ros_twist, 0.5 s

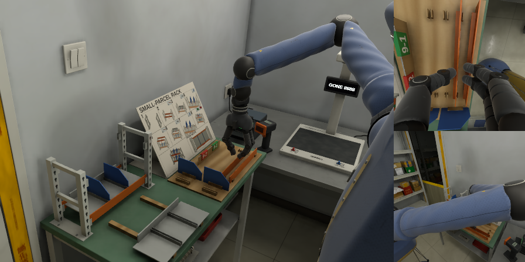R 604 -410 68, -7 1 -100, -100 -1 7, 13, tips 0 -19 177, 15 18 178, -15 17 178. Base. Camera 150 787 769, 43 -79 -44, -86 -50 6

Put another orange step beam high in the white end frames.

twist: {linear: {x: -0.001, y: -0.006, z: -0.010}, angular: {x: 0.00, y: 0.00, z: 0.01}}
gripper: {position: 0.014}
thumb: {thumb_x: 0.000, thumb_y: 0.000, thumb_z: 0.000}
index: {index_x: 0.000, index_y: 0.000, index_z: 0.000}
middle: {middle_x: 0.000, middle_y: 0.000, middle_z: 0.000}
cmd_vel: {linear: {x: 0.000, y: 0.000}, angular: {z: 0.000}}
